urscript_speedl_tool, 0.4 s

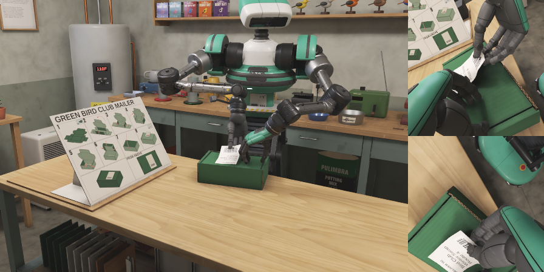R 102 415 1291, -17 54 -82, 10 84 53, 0, tips 15 42 124, 20 53 125, 4 52 125, -12 48 122, -28 50 109. L 184 432 1212, 3 99 16, 95 2 -30, 36, tips 15 -21 124, 21 -72 125, 4 -72 125, -13 -73 122, -27 -75 109. Base. Camera 522, 0 28 96, 100 0 0

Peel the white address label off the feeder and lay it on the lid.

speedl(in_tool([-0.001, 0.008, 0.009, -0.49, 0.00, 0.00]), a=5) # right
rq_move(254) # right
set_thumb([0.000, 0.000, 0.000]) # right
set_index([0.000, 0.000, 0.000]) # right
set_middle([0.000, 0.000, 0.000]) # right
set_ring([0.000, 0.000, 0.000]) # right
set_little([0.000, 0.000, 0.000]) # right
speedl(in_tool([0.000, 0.000, 0.000, 0.00, 0.00, 0.00]), a=5) # left
rq_move(145) # left
set_thumb([0.000, 0.000, 0.000]) # left
set_index([0.000, 0.000, 0.000]) # left
set_middle([0.000, 0.000, 0.000]) # left
set_ring([0.000, 0.000, 0.000]) # left
set_little([0.000, 0.000, 0.000]) # left
set_base([0.000, 0.000, 0.000])
